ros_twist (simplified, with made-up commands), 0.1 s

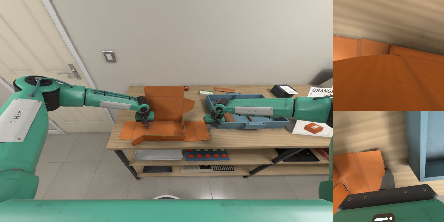R 564 -280 879, 0 9 -100, -1 -100 -9, 0. L 596 133 877, 7 0 -100, 1 -100 0, 2. Base. Head 0 46. Camera 134 0 1493, 70 0 -72, 0 -100 0

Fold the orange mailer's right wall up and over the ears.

right_twist: {linear: {x: -0.002, y: 0.095, z: 0.110}, angular: {x: 1.23, y: 0.01, z: -0.02}}
right_gripper: {position: 0.001}
left_twist: {linear: {x: -0.003, y: -0.008, z: 0.003}, angular: {x: 0.00, y: 0.00, z: 0.00}}
left_gripper: {position: 0.000}
cmd_vel: {linear: {x: 0.000, y: 0.000}, angular: {z: 0.00}}
head: {pan: 0.00, tilt: 0.00}
